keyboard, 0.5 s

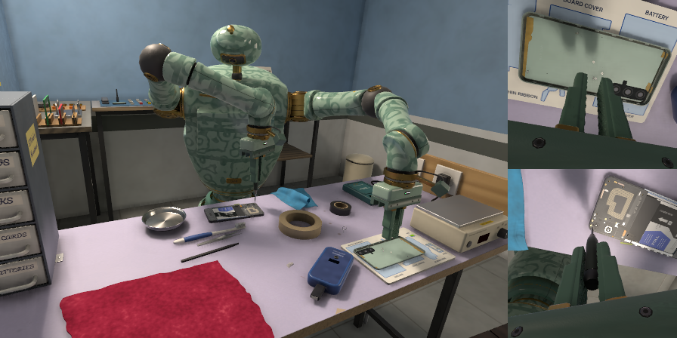R 23 328 835, 0 100 -1, -60 -1 -80, 11. L 337 366 620, 2 100 -8, -88 -2 -47, 12. Base. Camera 419, 2 34 94, 100 -5 0

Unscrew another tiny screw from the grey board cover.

R> r7 w1 e4 x11
